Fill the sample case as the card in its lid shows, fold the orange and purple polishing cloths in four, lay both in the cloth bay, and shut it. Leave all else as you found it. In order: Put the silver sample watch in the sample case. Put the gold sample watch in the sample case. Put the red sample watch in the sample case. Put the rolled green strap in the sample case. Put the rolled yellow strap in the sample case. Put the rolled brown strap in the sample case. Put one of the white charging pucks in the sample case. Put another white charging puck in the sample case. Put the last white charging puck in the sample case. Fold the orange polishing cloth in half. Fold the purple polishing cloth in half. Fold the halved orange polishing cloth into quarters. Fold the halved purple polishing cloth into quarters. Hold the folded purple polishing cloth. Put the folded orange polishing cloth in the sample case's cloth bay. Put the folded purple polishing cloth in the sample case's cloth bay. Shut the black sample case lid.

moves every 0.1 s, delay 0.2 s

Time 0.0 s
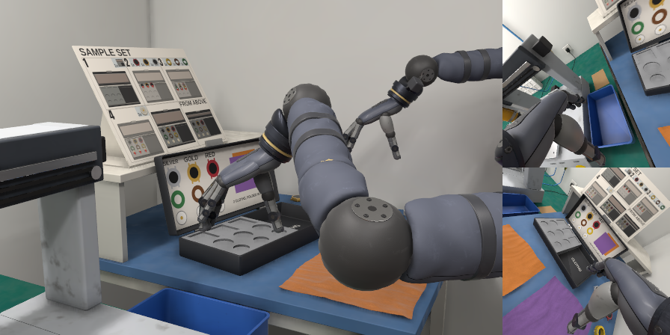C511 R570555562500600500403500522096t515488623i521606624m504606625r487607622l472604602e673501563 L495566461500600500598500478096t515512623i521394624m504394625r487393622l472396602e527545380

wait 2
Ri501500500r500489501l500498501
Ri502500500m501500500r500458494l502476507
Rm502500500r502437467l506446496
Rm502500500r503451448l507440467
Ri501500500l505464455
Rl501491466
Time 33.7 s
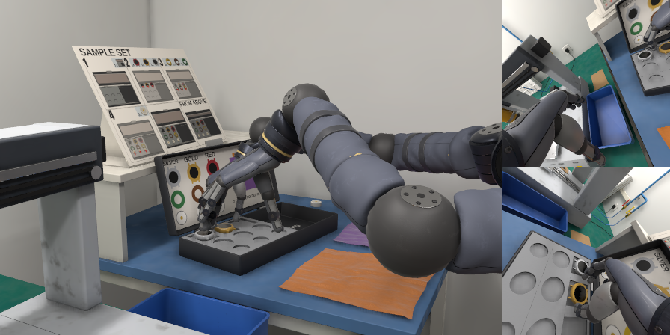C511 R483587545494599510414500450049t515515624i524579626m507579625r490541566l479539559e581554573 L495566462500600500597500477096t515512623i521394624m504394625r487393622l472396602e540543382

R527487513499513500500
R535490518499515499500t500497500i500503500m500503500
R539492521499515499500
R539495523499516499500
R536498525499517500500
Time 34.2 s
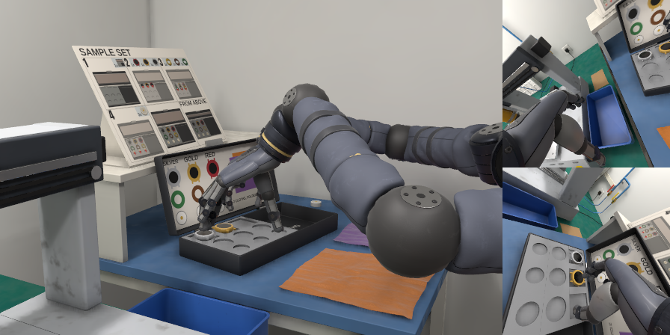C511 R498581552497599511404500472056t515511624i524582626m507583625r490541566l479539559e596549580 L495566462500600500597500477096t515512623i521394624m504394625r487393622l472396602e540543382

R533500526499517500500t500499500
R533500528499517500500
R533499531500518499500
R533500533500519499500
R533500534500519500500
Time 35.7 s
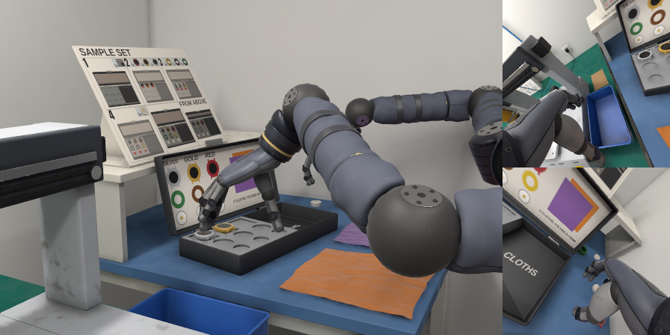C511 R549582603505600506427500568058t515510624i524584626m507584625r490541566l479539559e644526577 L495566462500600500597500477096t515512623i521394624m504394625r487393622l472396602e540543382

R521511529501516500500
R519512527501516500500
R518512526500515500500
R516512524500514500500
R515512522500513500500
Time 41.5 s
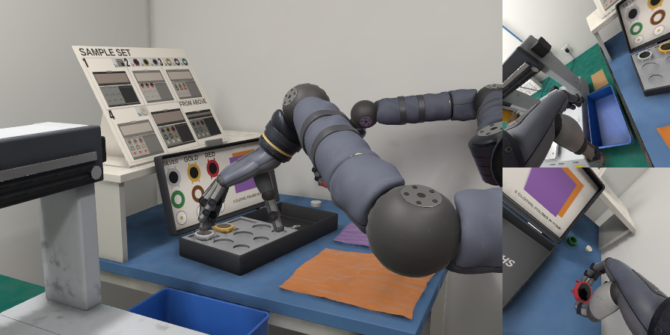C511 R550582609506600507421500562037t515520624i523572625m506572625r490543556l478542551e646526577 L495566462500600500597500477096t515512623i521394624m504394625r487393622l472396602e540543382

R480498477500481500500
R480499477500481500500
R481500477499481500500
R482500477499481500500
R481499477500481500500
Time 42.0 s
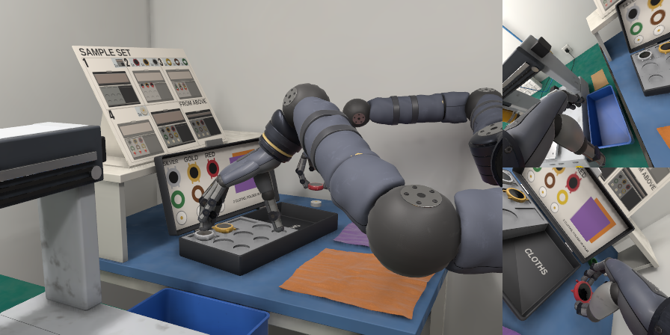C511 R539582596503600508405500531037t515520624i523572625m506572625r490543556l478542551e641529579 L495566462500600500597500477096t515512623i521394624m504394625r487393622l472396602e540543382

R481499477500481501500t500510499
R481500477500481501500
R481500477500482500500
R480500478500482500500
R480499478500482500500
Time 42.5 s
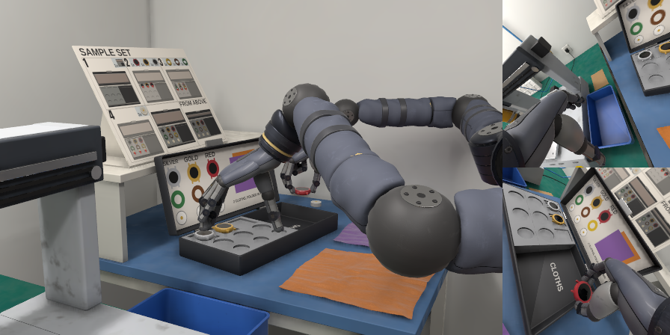C511 R529582584500600509400500497037t515519624i523571625m506572625r490543556l478542551e633533581 L495566462500600500597500477096t515512623i521394624m504394625r487393622l472396602e540543382

R480499479500482500500
R479500479500482500500
R479500480500482500500
R478500481500483500500
R477501481500484500500
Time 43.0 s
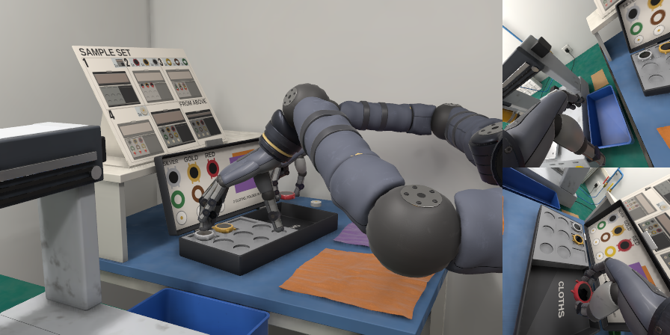C511 R518582573497600508407500464037t515519625i523571625m506572625r490543556l478542551e620539583 L495566462500600500597500477096t515512623i521394624m504394625r487393622l472396602e540543382

R476502480500484500500
R476504481500485500500
R477505483500486500500
R478506485500486500500t499511498
R479506487500486501500e471506493
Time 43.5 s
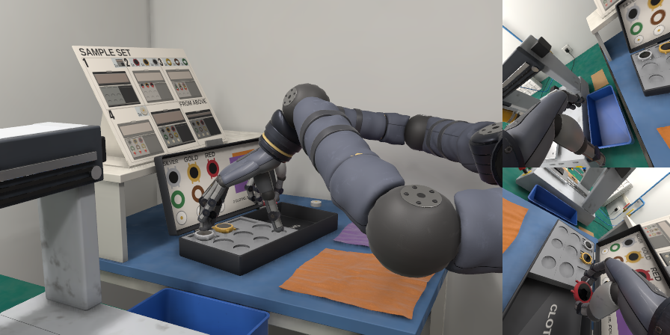C511 R505583563495600507421500439037t515519625i523571625m506572625r490543556l478542551e603546581 L495566462500600500597500477096t515512623i521394624m504394625r487393622l472396602e540543382

R480507490500488501500e473504492
R483508493500489500500e475508491
R486513495500492500500t501512497e479509492
R488516498e485507494
R493510499t501512498e492504497
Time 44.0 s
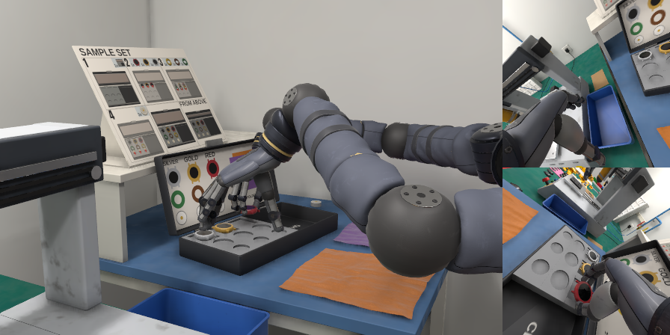C511 R495588558493600505436500423037t514520624i523571625m506572625r490543556l478542551e589550577 L495566462500600500597500477096t515512623i521394624m504394625r487393622l472396602e540543382

R498503500500500500500e497501499
R500499500t501510499e499499500
hold
hold
hold
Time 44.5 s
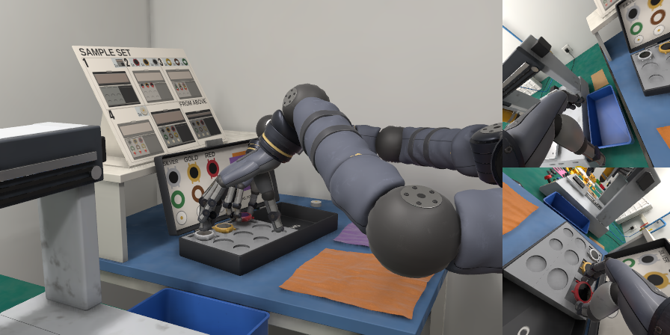C511 R493591558493600505437500423037t514519624i523571625m506572625r490543556l478542551e587551576 L495566462500600500597500477096t515512623i521394624m504394625r487393622l472396602e540543382

R501501500
R501503500
R501503501500499500500
R501503501
R501502500
hold
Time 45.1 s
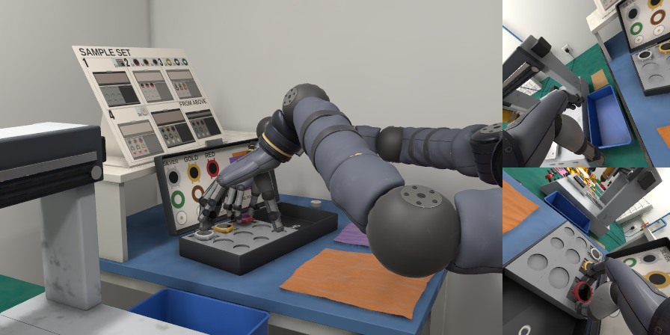C511 R493592559493600505437500422037t514519624i523571625m506572625r490543556l478542551e587551576 L495566462500600500597500477096t515512623i521394624m504394625r487393622l472396602e540543382

hold
Rt501508499i500497500m500496499
Rt500503500i500499500m500499500
Rt500499500i500501500m500501500
Rt500498500i500502500m500502500
Rt500497500i500503500m500503500
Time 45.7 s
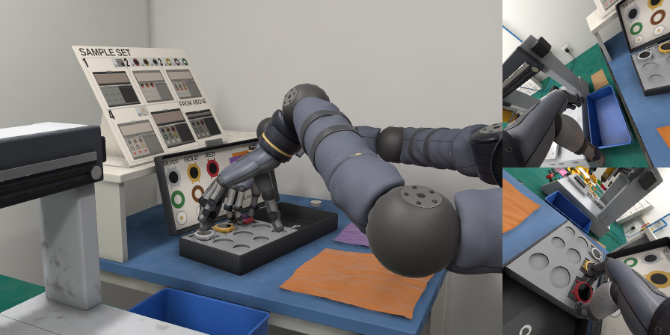C511 R493593559493600505437500422039t514518625i524572625m506573626r490543556l478542551e587552576 L495566462500600500597500477096t515512623i521394624m504394625r487393622l472396602e540543382

Ri500504500m500504500r500499501l500499501
Rt501499500r500499504l500498504
Ri500502500l500499503
Rr500499507l501498503
Rr500499505l501499504
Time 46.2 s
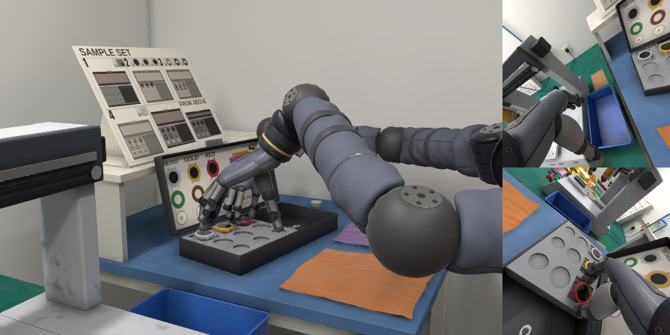C511 R493592559493600505437500422046t514516625i524576625m506577626r490542559l478540554e587551576 L495566462500600500597500477096t515512623i521394624m504394625r487393622l472396602e540543382

Rr500499504
Rr500500502l500501503
Rl500500502
R500498500t500499500i500502500m501501500r500500501
R501489499
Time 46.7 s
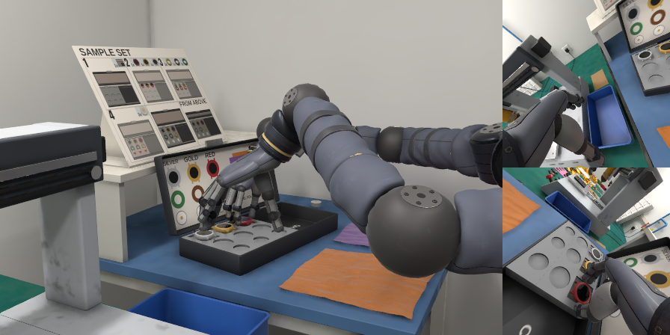C511 R493592559493600505437500422046t515516624i524577625m506577626r490540565l479539559e587551576 L495566462500600500597500477096t515512623i521394624m504394625r487393622l472396602e540543382

R503480499500501500500t500498500i500503500m500502500
R508480501499505500500
R513485504499509500500t500497500i500502500m500503500
R522490509498512500500
R530491514498513500500t500497500i500503500m500503500
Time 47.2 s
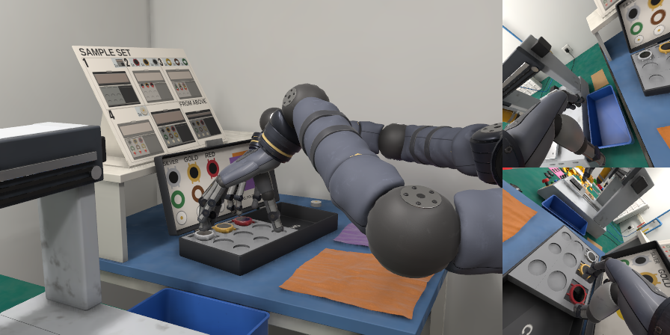C511 R496585559494600505432499427051t515514624i524580625m506580626r490540566l479539560e591549578 L495566462500600500597500477096t515512623i521394624m504394625r487393622l472396602e540543382

R537492519498514500500
R539494523497515500500t500498500m500502500
R536497526497516500500i500501500
R532500529498516500500
R531501533498516500500
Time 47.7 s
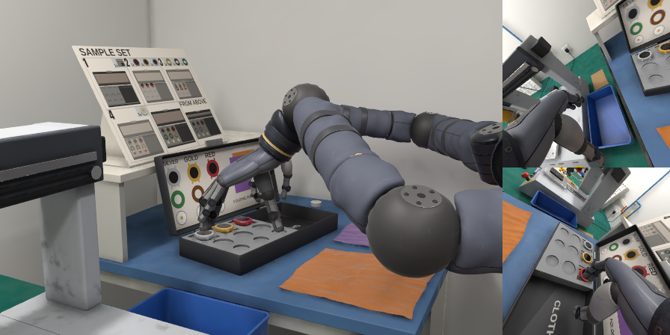C511 R515582570494600503415496448057t514511624i524583625m506583626r490540566l479539560e615541583 L495566462500600500597500477096t515512623i521394624m504394625r487393622l472396602e540543382

R531501538498516500500
R531501542498517501500
R530501544498517501500
R527501544498517500500e524494495
R522502542498516500500
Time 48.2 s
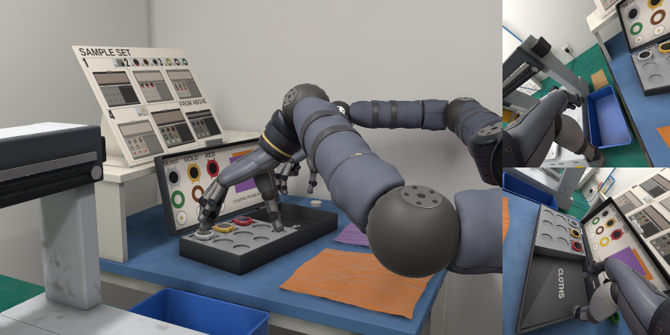C511 R531582590493600501403494476058t514510624i524583625m506583626r490540566l479539560e634533581 L495566462500600500597500477096t515512623i521394624m504394625r487393622l472396602e540543382

R513503540499515500500
R504505538499514500500
R490507538500512501500
R478509539501510501500
R469511536501509501500
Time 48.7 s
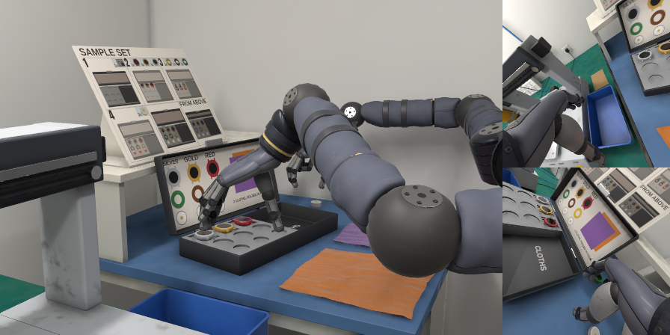C511 R536584611492600500400492503058t515510624i524583625m506583626r490540566l479539560e635533581 L495566462500600500597500477096t515512623i521394624m504394625r487393622l472396602e540543382

R465512530500509501500
R465511520500507500500
R466509512501505500500
R467508507
R468508504
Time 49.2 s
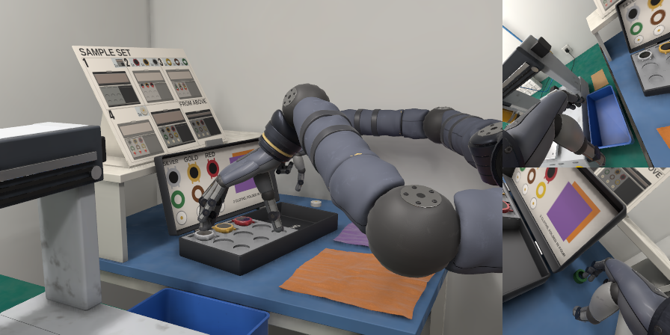C511 R519590626492600501402492517058t515510624i524583625m506583626r490540566l479539560e615542583 L495566462500600500597500477096t515512623i521394624m504394625r487393622l472396602e540543382

R470507503
R474506501
R484503500
hold
hold
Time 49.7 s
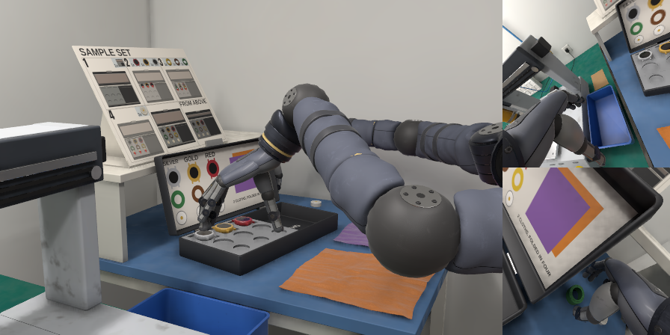C511 R505594627492600501402492517058t515510624i524583625m506583626r490540566l479539560e598548580 L494566462500600500597500477096t515512623i521394624m504394625r487393622l472396602e540543382

hold
hold
hold
R500503500
R501506500m500499500
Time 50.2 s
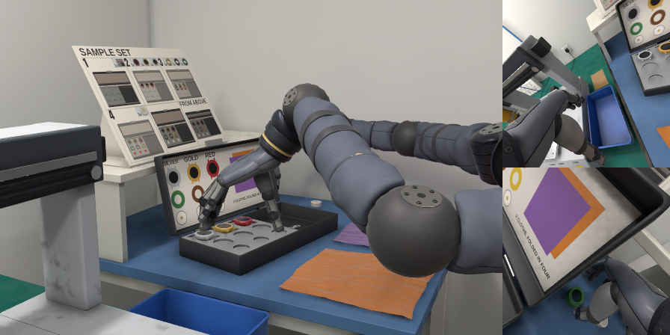C511 R505594627492600501402491517058t515510624i524583625m506583626r490540566l479539560e598548580 L495566462500600500597500477096t515512623i521394624m504394625r487393622l472396602e540543382

R501509500
R501511500t501501500
R501511499i500499500
R501511499m500499500
R501510500t500505500i500497500m500497499r500500499l500500499
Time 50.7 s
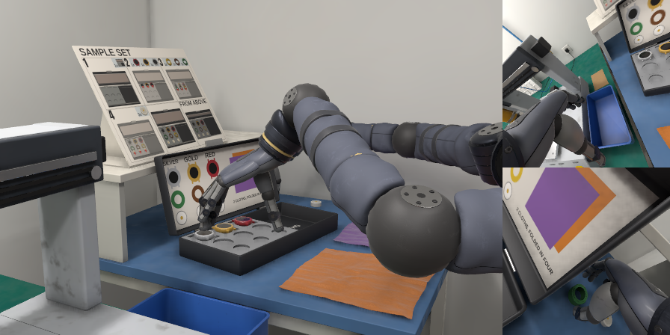C511 R505598627492600501402491517057t515511624i524583625m506583626r490540566l479539560e599549580 L495566462500600500597500477096t515512623i521394624m504394625r487393622l472396602e540543382

R501508500t500501500i500499500m500499500r499500500l501500500
Rr500500501
Rm500501500r500500501
hold
hold
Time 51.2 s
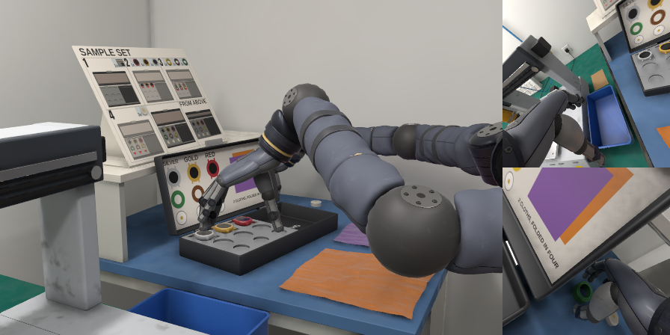C511 R506602627492600501402491517054t515512624i524582625m506582625r490540566l479539560e599550580 L495566462500600500597500477096t515512623i521394624m504394625r487393622l472396602e540543382

R500500500
Rt500504500i500496500m500496500
Rt500505500i500495500m500495500
Rt500505500i500495500m500495500
Rt500504500i500495500m500495500
Rt500504500i500495500m500495500
Rt500504500i500495500m500495500
Rt500504500i500495500m500495500
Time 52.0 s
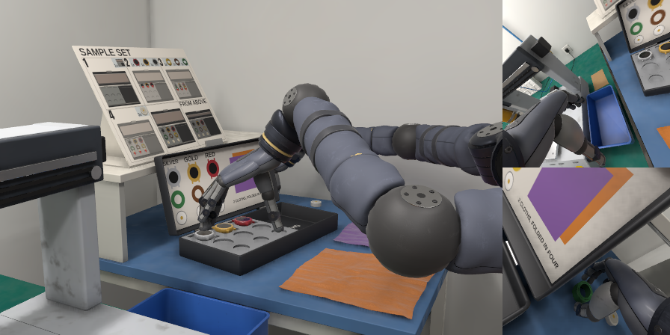C511 R506602627492600501402491517041t515518625i524574625m506575625r490540566l479539560e599550580 L495566462500600500597500477096t515512623i521394624m504394625r487393622l472396602e540543382

Rt500499500i500495500m500501500
Rt500503499i500499499m500499499r500500499
Rt500509498i499498499m500497499r500500498l500501499
Rt500511498m500496499r500500497l500500497
Rt500508499i500497500r500500497
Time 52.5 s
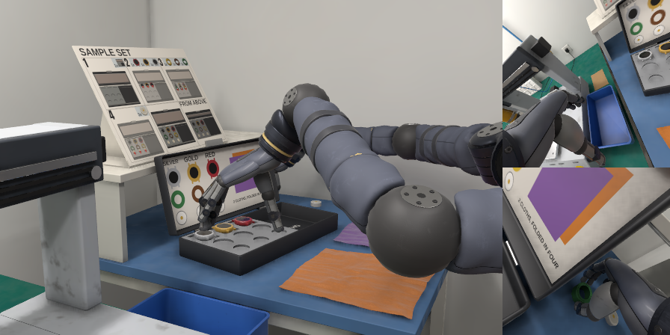C511 R506602627492600501402491517037t515519624i524570625m506572625r490540566l479539560e599550580 L495566462500600500597500477096t515512623i521394624m504394625r487393622l472396602e540543382

Rm500496499r500500497l501500497
Ri500496499r500500497
Rt501508499i499495499m500494499r500500497l501501498
R500498500r500500497l500500498
R503489500
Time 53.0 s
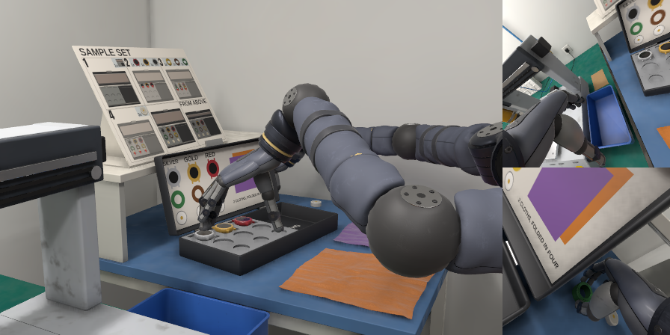C511 R506602627492600501402491517034t515521624i524570625m506572625r490540561l479539555e599550580 L495566462500600500597500477096t515512623i521394624m504394625r487393622l472396602e540543382

R506480500t500509499m500496499r500501497l500500498
R514478499
R522482497
R530486496r499501499l500501499
R536488493
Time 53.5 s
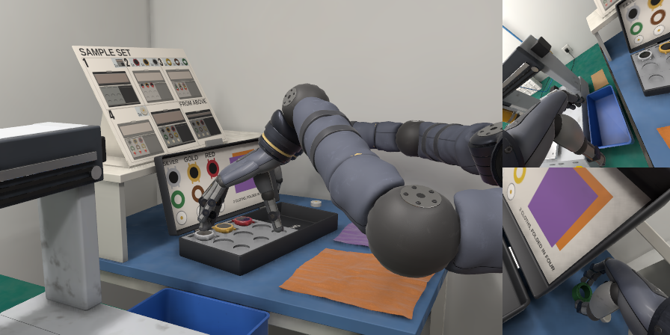C511 R510595627492600502402491517034t515521625i524569625m506571625r490541557l479540552e606546582 L495566462500600500597500477096t515512623i521394624m504394625r487393622l472396602e540543382

R538488488500498500500
R538488482500496500500t500509498r500501499l500501499e543479499
R537489474499495500500t500510498m500495499e545481495
R535489466499495500500t500511497i500495499m500494498r500501499
R528490461499494500500t500511498
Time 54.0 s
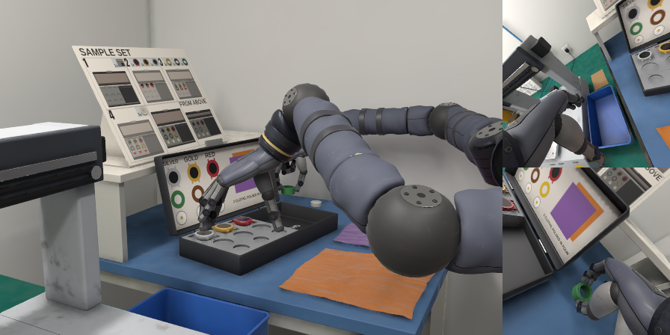C511 R529588621491600502401491514033t515522624i524569625m506571625r490542556l478541551e629535582 L495566462500600500597500477096t515512623i521394624m504394625r487393622l472396602e540543382

R518491459500494500500
R504494459500494499500
R493495461499494499500
R484496460499494500500
R479496457499495500500
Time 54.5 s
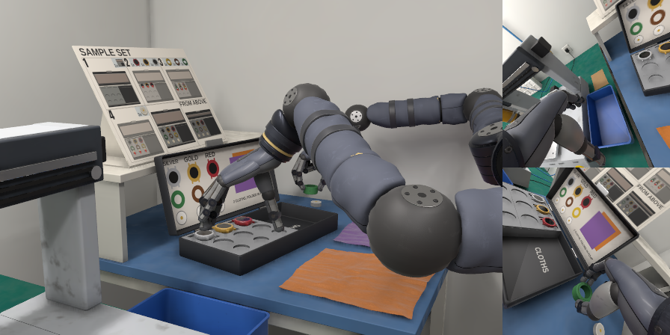C511 R538584600491600501400491503032t515522624i524569625m506571625r490543556l478542551e641528579 L495566462500600500597500477096t515512623i521394624m504394625r487393622l472396602e540543382

R476497454500495500500
R473497453500495500500
R471497452499495500500
R471498453499495500500
R472499456500495501500
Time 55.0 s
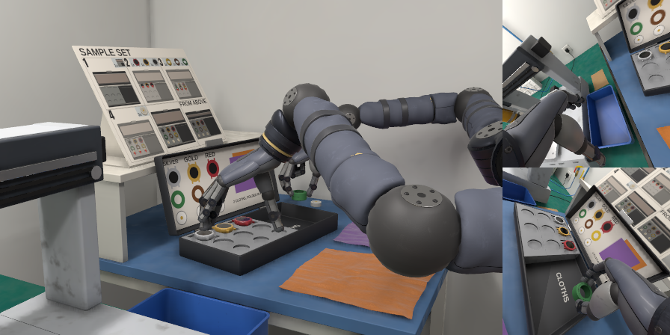C511 R526582576491600500401491494032t515522624i524569625m506571625r490543556l478542551e631530581 L495566462500600500597500477096t515512623i521394624m504394625r487393622l472396602e540543382

R472499457500495501500
R472500458500496500500
R471501458500497500500
R470501459
R469501460500498501500
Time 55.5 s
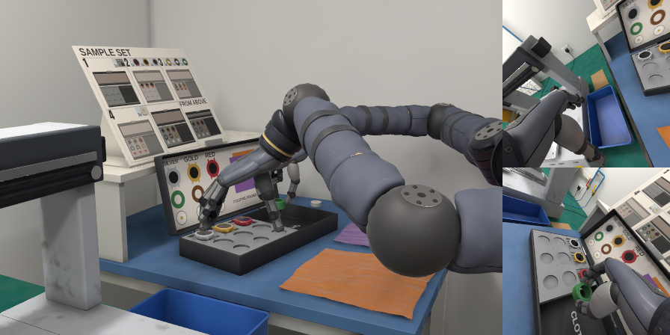C511 R510582553492600499401491486032t515522624i524569625m506571625r490543556l478542551e612543583 L495566462500600500597500477096t515512623i521394624m504394625r487393622l472396602e540543382

R470502463500497500500
R472503466500497500500e459519486
R474504470e463513485
R477505474500498501500
R480505478
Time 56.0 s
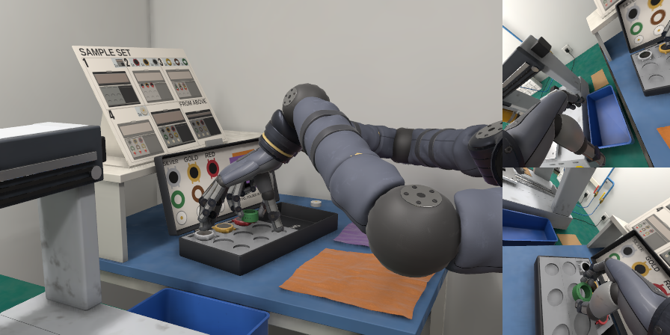C511 R494583534492600498402491482032t515522624i524569625m506571625r490543556l478542551e589555577 L495566462500600500597500477096t515512623i521394624m504394625r487393622l472396602e540543382

R483506482500498500500
R486510486
R489514491
R494510495
R498504498
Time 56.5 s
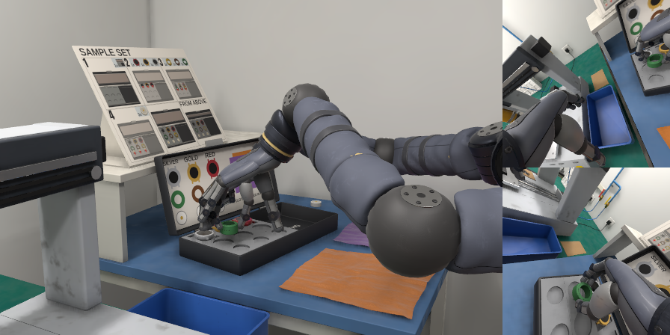C511 R485587524492600498403492479032t515522624i524569625m506571625r490543556l478542551e579560571 L495566462500600500597500477096t515512623i521394624m504394625r487393622l472396602e540543382

hold
Rt501511498i499496499r500501500
hold
hold
R501499500498500503500
